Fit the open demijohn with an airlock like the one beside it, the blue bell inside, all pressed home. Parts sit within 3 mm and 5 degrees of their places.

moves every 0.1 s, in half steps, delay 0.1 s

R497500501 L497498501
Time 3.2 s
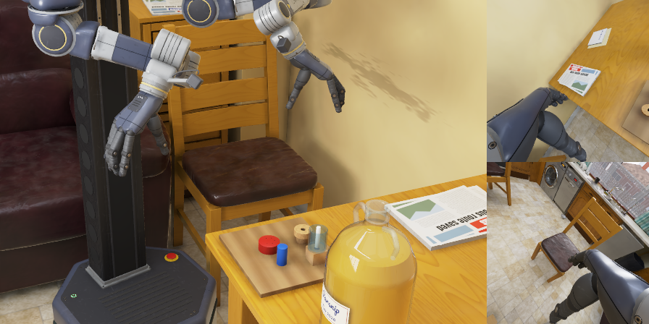C527 R454667581507600500431505428096t515488623i521606624m504606625r487607622l472604602e464649671 L548664649498600495400498503096t515512623i521394624m504394625r487393622l472396602e549612726

Le502514497
Le504532493
R497498501 Le505544492
hold
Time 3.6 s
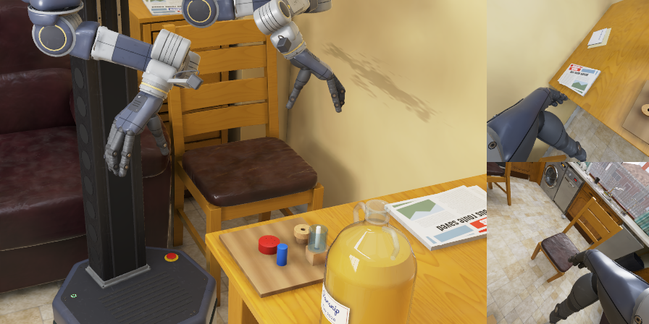C527 R454668581506600500431505428096t515488623i521606624m504606625r487607622l472604602e464649671 L548664649498600495400498503096t515512623i521394624m504394625r487393622l472396602e550616725

hold
hold
hold
B500498504
B499494512
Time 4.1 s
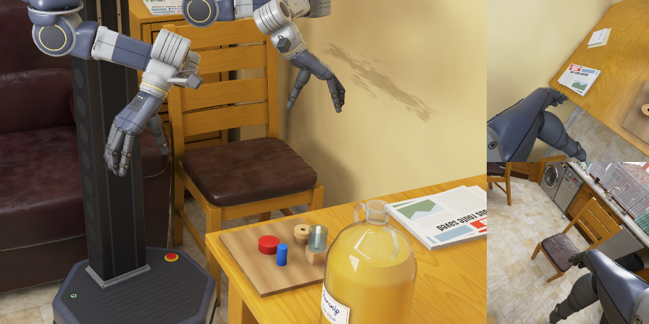C527 R454667581506600500431505428096t515488623i521606624m504606625r487607622l472604602e464649671 L548664649498600495400498503096t515512623i521394624m504394625r487393622l472396602e550619725

B499490522
B498485531
B498480540
B498476549
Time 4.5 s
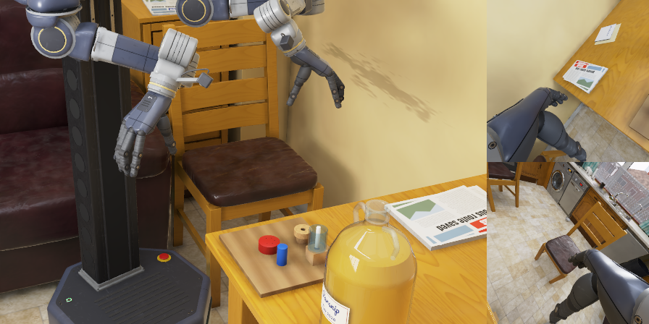C527 R460667581506600501437504422096t515488623i521606624m504606625r487607622l472604602e464649672 L549664656498600495400498495096t515512623i521394624m504394625r487393622l472396602e546619731

B498473556
B497470562
B497468568
B498465573
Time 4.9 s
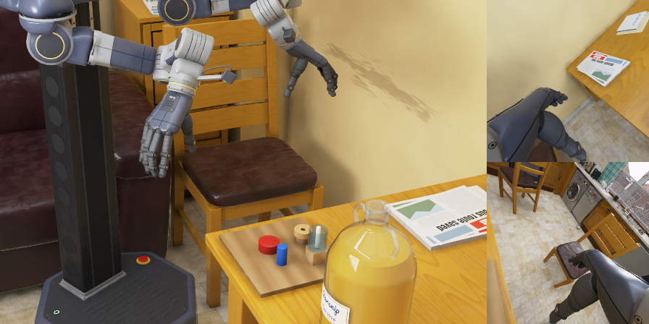C527 R473667583506600502452505412096t515488623i521606624m504606625r487607622l472604602e461649672 L547664673499600494403498477096t515512623i521394624m504394625r487393622l472396602e532619745

B498464576
B497463577
B497463577
B498462577
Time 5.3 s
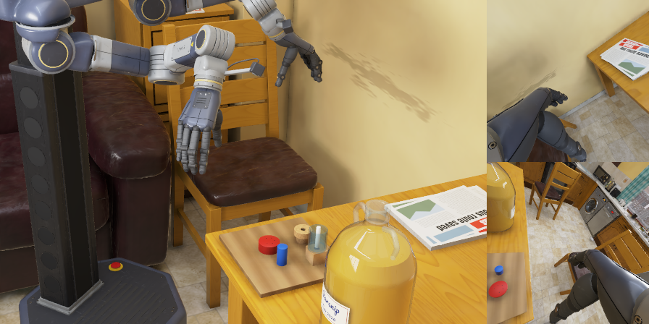C527 R490667589505600503474505404096t515488623i521606624m504606625r487607622l472604602e457649673 L540664694501600494411498455096t515512623i521394624m504394625r487393622l472396602e509619760

B498463576
B498465573
B498468568
B497470562
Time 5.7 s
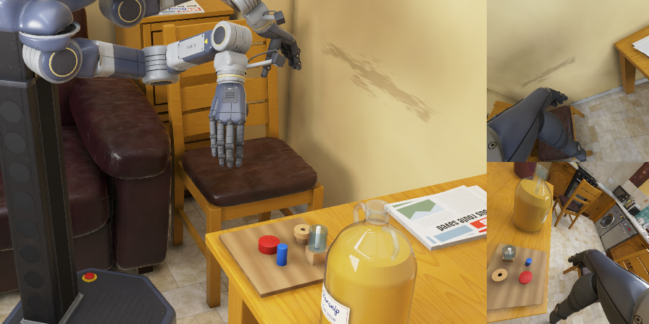C527 R505667598505600504497505400096t515488623i521606624m504606625r487607622l472604602e453649672 L529664712502600495424498435096t515512623i521394624m504394625r487393622l472396602e483619769

B497473556
B498477549
B498481540
B498485531
